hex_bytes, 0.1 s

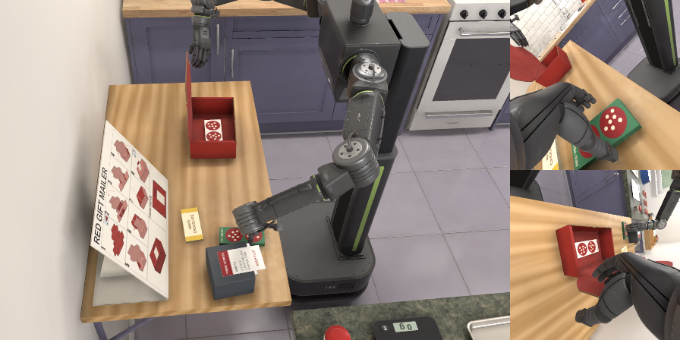R -154 1008 1489, -47 88 -3, 47 22 -86, 57, tips 12 4 104, 17 74 105, 4 74 105, -10 75 102, -23 76 91. L 46 1157 872, 0 100 0, 3 0 -100, 77, tips 12 5 104, 17 -84 106, 3 -84 106, -11 -84 102, -23 -83 89. Base. Camera 1200, 4 72 69, 100 -5 0

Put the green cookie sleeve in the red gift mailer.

8008008008008008004B18008008008008008008008008008008008008008008007FF7FC8818008008001DC7FF7C18008008338008008358008008408017FF857828800800800
